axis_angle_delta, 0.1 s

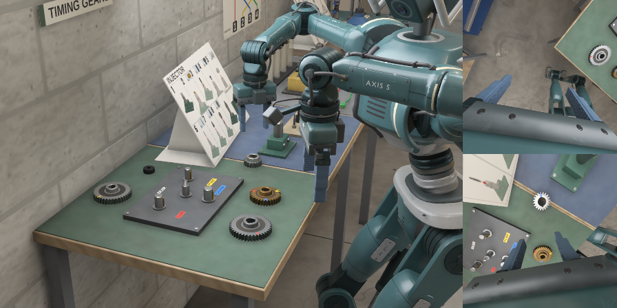R 377 -242 153, -1 1 -100, -96 -28 0, 58. L 317 344 287, 0 0 -100, 0 -100 0, 110. Base. Camera 509 1302 789, -4 -91 -42, -100 4 0

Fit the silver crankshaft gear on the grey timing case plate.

right position: -0.6 -4.4 -3.6; rotation: -0.01 0.00 -1.00 13.5
left position: 0.0 0.0 0.0; rotation: 0.99 0.15 -0.03 0.1
